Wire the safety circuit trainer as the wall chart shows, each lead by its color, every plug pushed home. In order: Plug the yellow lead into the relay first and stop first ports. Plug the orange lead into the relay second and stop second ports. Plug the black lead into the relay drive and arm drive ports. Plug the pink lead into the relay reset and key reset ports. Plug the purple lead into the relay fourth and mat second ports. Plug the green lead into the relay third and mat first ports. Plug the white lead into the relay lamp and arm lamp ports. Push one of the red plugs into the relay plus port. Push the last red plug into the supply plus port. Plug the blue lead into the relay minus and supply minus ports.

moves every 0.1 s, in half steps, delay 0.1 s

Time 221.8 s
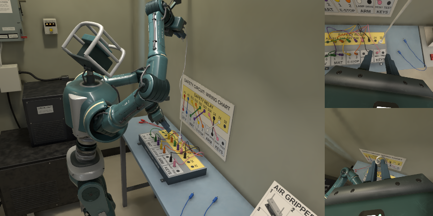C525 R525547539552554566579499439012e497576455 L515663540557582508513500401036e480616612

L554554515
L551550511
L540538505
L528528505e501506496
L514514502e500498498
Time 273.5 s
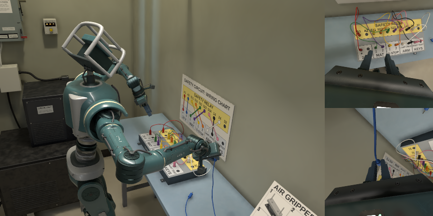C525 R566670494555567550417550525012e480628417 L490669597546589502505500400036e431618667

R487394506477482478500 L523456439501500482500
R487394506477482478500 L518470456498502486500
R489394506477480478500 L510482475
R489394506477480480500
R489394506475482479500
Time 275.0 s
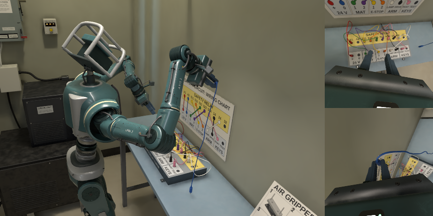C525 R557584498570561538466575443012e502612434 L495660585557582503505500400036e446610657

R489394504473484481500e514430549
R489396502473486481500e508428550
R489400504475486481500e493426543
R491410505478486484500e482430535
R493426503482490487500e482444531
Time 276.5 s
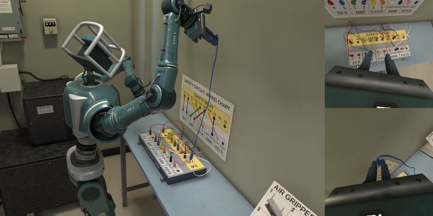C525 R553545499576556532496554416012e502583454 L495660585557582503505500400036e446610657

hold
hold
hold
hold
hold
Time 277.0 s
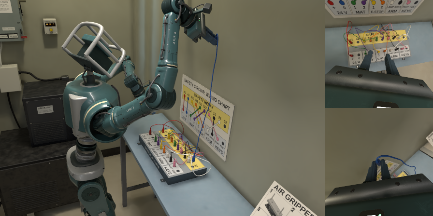C525 R553544499576556532496554416012e502583454 L495660585557582503505500400036e446610657

R497500508498496500500
R491500515496494499500e494494497
R485502526494492497500e491492494
R480502535492488497500e494492501
R474502546490484496500
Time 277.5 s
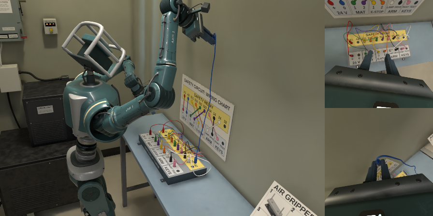C525 R551545503576556534500551414012e501582453 L495660585557582503505500400036e446610657

R468502557490482496500
R461502570489480494500
R456502580485476493500
R450502589483472491500
R450504593483470491500e502482537
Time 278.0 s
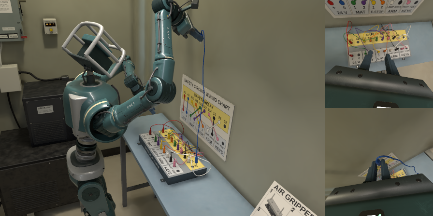C525 R541545521571557542520541411012e502579459 L495660585557582503505500400036e446610657

R447504596486470489500e499480540
R445502598486470489500e500480547
R447502598484470487500e499480551
R447504598484468487500
R447504596486468485500
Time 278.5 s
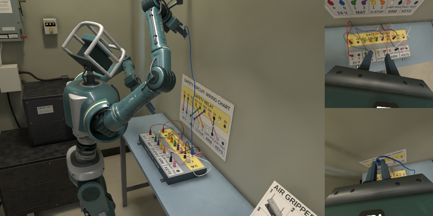C525 R526546547564556552548524415012e502574471 L495660585557582503505500400036e446610657

R449502595488470486500
R452502591490472486500
R455502584490474486500e489486551
R459502572492478488500e487486542
R465502561493482491500
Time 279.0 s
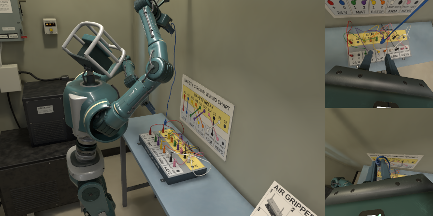C525 R513547572556555562571507430012e501570486 L495661585557582503505500400036e446610657

R473502550495484491500
R479500539495486491500
R485500528497490493500
R489500518499494496500
R494500509
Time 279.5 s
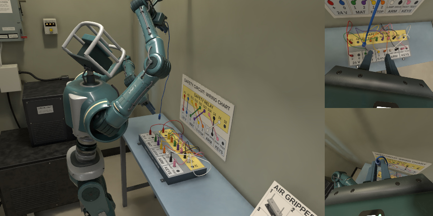C525 R507547583552554566579499439012e499568495 L495660585557582503505500400036e446610657

hold
hold
hold
hold
hold
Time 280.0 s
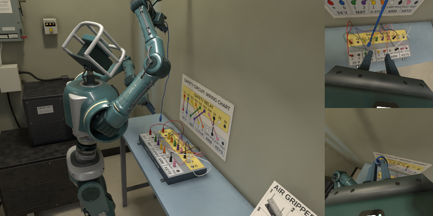C525 R506547584552554566579499439012e499568496 L495660585557582503505500400036e446610657

hold
hold
hold
hold
hold
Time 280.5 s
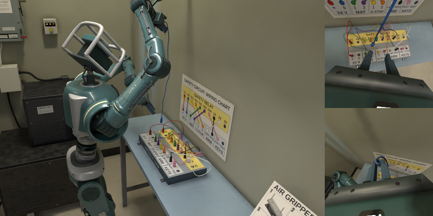C525 R506547584552554566579499439012e499568496 L495660585557582503505500400036e446610657

hold
hold
hold
hold
hold
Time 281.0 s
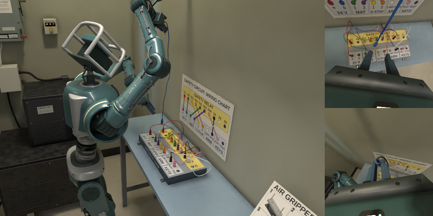C525 R506547584552554566579499439012e499568496 L495660585557582503505500400036e446610657

hold
hold
hold
hold
hold
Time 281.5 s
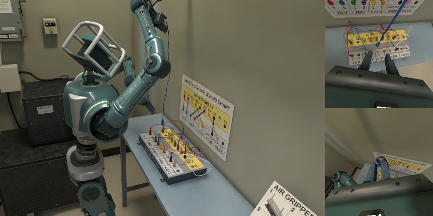C525 R506547584552554566579499439012e499568496 L495660585557582503505500400036e446610657

hold
hold
hold
hold
hold
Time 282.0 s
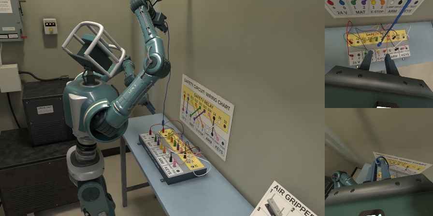C525 R506547584552554566579499439012e499568496 L495660585557582503505500400036e446610657

hold
hold
hold
hold
hold
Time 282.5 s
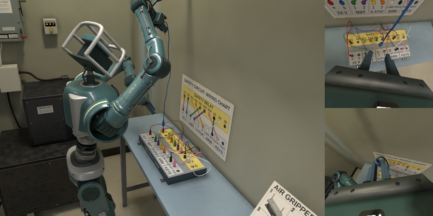C525 R506547584552554566579499439012e499568496 L495660585557582503505500400036e446610657

hold
hold
hold
hold
hold
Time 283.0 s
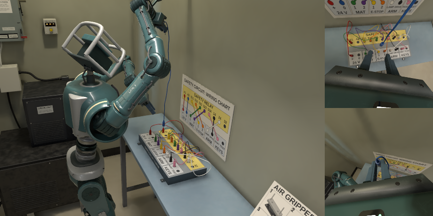C525 R506547584552554566579499439012e499568496 L495660585557582503505500400036e446610657

hold
hold
L513514496
L526530492
L538546490
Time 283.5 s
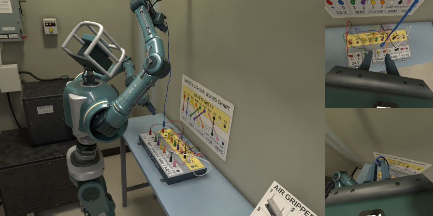C525 R506547584552554566579499439012e499568496 L497662585557582503505500400036e447611657

L544554491
L546556494
L543552499e518526491
L534542502
L524528502
